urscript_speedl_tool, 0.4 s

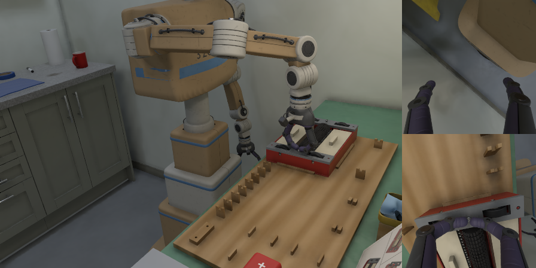R 250 521 911, 0 100 0, -60 0 80, 3, tips 0 -10 130, 0 9 131. L 158 946 1528, 7 100 -5, -99 6 -12, 126, tips 0 75 146, 0 -74 147. Base. Camera 1409, -4 43 90, 100 9 0

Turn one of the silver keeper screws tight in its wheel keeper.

speedl(in_tool([0.001, 0.000, 0.000, 0.00, 0.00, 0.72]), a=5) # right
rq_move(255) # right
set_thumb([0.000, 0.000, 0.000]) # right
set_index([0.000, 0.000, 0.000]) # right
speedl(in_tool([0.000, 0.000, 0.000, 0.00, 0.00, 0.00]), a=5) # left
rq_move(0) # left
set_thumb([0.000, 0.000, 0.000]) # left
set_index([0.000, 0.000, 0.000]) # left
set_base([0.000, 0.000, 0.000])
